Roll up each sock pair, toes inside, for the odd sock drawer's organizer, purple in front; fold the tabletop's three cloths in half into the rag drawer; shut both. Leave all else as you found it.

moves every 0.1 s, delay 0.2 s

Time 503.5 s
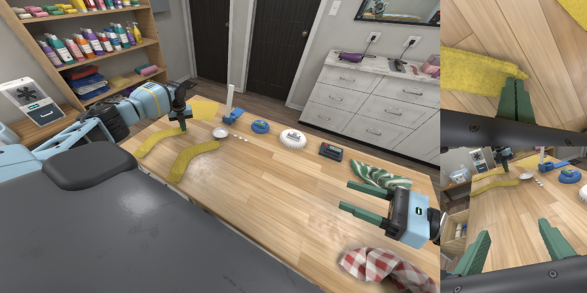C547 R581592296430534563567500574068e599612197 L453632402500600501597500525001e419566333 E532547

L493476495502497501500
L491472492503496501500
L489469489504495501500
L488466488504494501500
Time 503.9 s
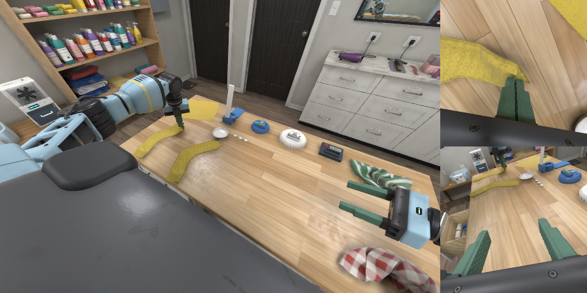C547 R581592296430534563567500574068e599612197 L449622400498600505596501529001e411562331 E532547

L488465487504494502500
L488464486505494502500
L487463486505494502500
L487463486504494502500
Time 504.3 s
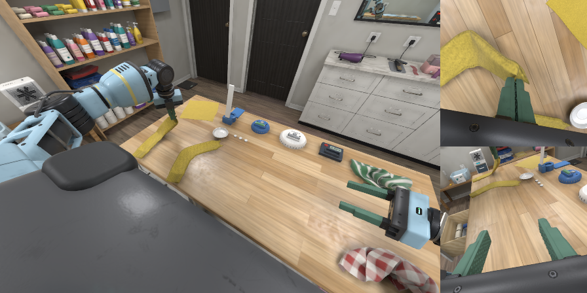C547 R581592296430534563567500574068e599612197 L444606395495599512593500538001e400556327 E532547

L488465485504494502500
L491465484504493502500
L493464482504493503500
L495465481504494503500
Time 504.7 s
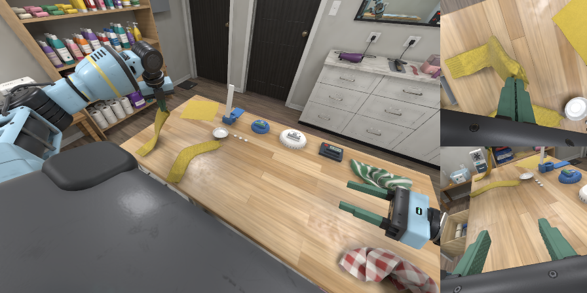C547 R581592296430534563567500574068e599612197 L440592389491598518589500545001e394552324 E532547

L497465480504494503500
L497465479504493503500
L498466479504493503500e497489498
L499472483503495502500
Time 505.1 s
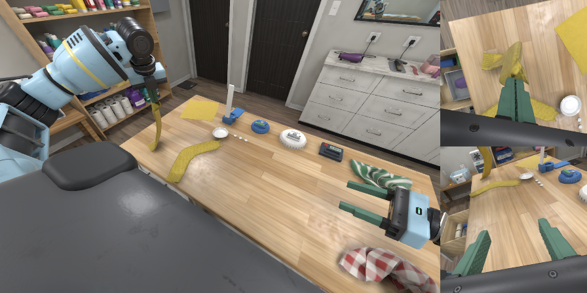C547 R581592296430534563567500574068e599612197 L438575380484596524584500555001e390547320 E532547

L499479487502496502500
L499481489502497502500e499488499
L500482489502497502500e497481497
L501483487502496501500e495478495
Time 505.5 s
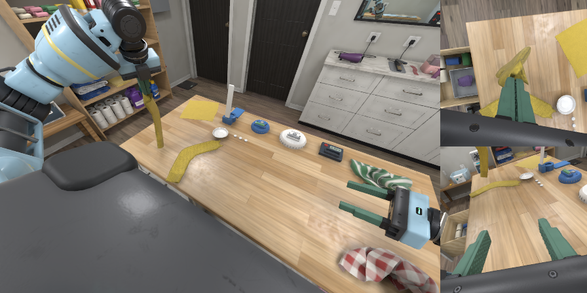C547 R580592296430534563567500574068e599612197 L437565374480594527580500560001e389545320 E532547

L502486485501496501500e496479495
Re499499499 L503488483501497501500e497481495
Re500501500 L507491479501497501500e498482495
Re500503500 L511495476501497501500e500484497
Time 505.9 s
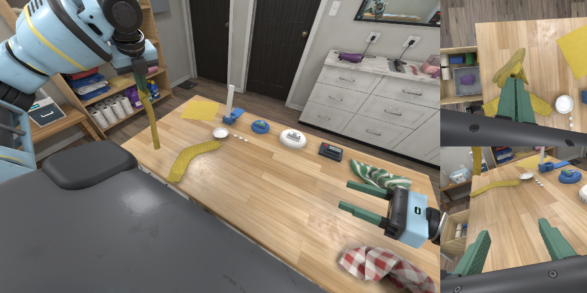C547 R581593296430534563567500574068e599612197 L438558367476593529577500564001e387535318 E532547

L513495474501497501500e500484496
L513496474500497501500e502484498
L512497474500496500500e505484499
L513497474500496500500e506484500
